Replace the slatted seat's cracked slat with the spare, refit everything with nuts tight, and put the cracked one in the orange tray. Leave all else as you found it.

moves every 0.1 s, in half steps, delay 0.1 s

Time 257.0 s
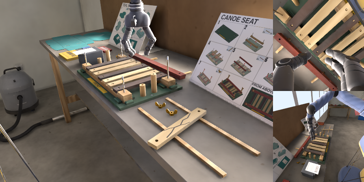C525 R503573513500600500401500513043t500466676i515532678m485532678e491448411

R598480501501424498500e486482518
R595480502501424498500e485484524
R578482501501436498500e495498522
R559486499501452498500e506514511
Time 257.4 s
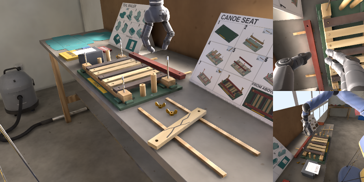C525 R522570513499600500408499462043t500466676i515532678m485532678e488445415

R533492499501472498500e508518506
Re507514505
R497496501499498497500
hold
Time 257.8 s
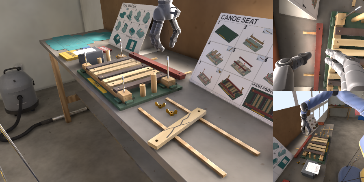C525 R527569513500600500413500450043t500466676i515532678m485532678e489446415

hold
hold
hold
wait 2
R486508522e515538515
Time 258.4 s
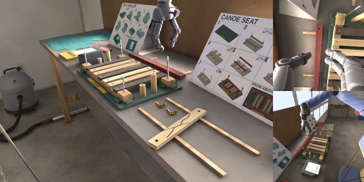C525 R527569513500600500413500450043t500466676i515532678m485532678e489446415

R471520546e516552533
R460534568
R453538580
R448540584
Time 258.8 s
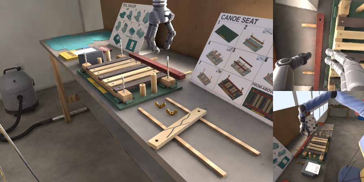C525 R522574523500600500413500450043t500466676i515532678m485532678e490453421

R449542583
R457542571
R465544557
R479546534e497536538
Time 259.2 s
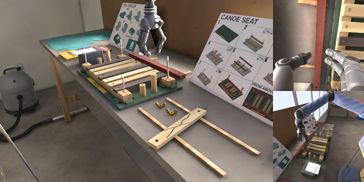C525 R512583539500600499413500450043t500466676i515532678m485532678e488460437

R489544515e502532520
R495542502e507532509
R496536498e508530506
R498522499e505520504
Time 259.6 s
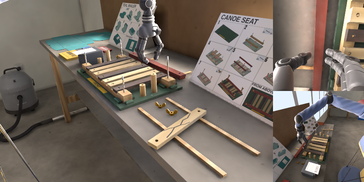C525 R510594542500600499413500450043t500466676i515532678m485532678e488468442

hold
hold
hold
hold
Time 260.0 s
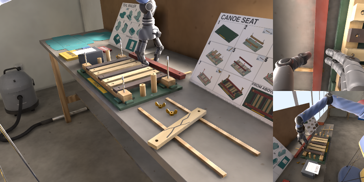C525 R510595542500600500413500450043t500466676i515532678m485532678e488468442

hold
Rt500505500i500496500m500495500
hold
Rt500505500i500496500m500495500
Rt500505500i500496500m500495500
Rt500505500i500496500m500495500
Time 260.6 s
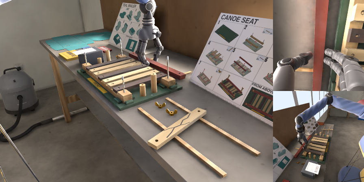C525 R510595542500600500413500450033t500472676i515528678m485527678e488468442

Rt500505500i500496500m500500501
Rt500499500i500500501m500501500
Rt500508497i500495498m500493497
R497498501t500517494i500488496m500485495
R497496501t500523491i500482494m500481494
R497482501
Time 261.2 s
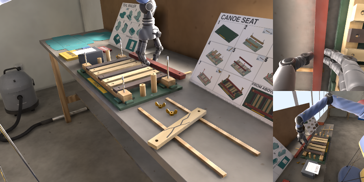C525 R510595542500600500413500450026t500476676i515525678m485525678e488468442

R497466501t500522491m500481494
R497454501
R496446500
R496430500
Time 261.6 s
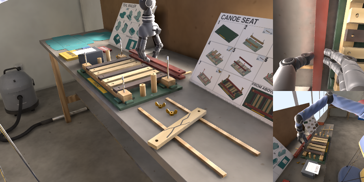C525 R510589542500600500413500450026t500476676i515525677m485524678e487464441

R496416500
R496408498
R493408495498500499500e477450497
R486418481e482450486
